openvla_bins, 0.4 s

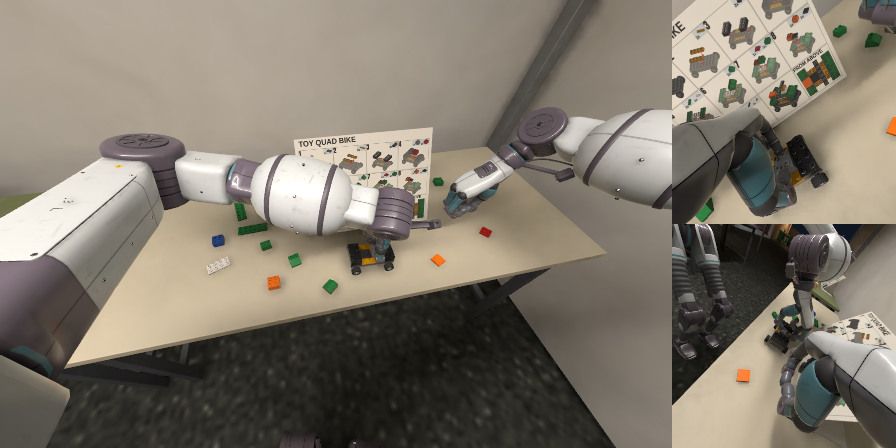R 347 -29 641, 0 63 78, -99 13 -10, 0, tips 23 51 131, 31 64 134, 9 54 83. L 111 77 655, 2 77 64, 13 64 -76, 13, tips 24 -34 133, 26 -80 135, 9 -56 78. Base. Head 6 51. Camera 605, 0 -63 -77

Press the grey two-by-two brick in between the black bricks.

128 128 128 128 128 128 0 126 119 133 127 137 133 128 128 124 127 129 132 128 128 128 0 128 128 128 128 128 128 128 128 128 128 128 128 128 128
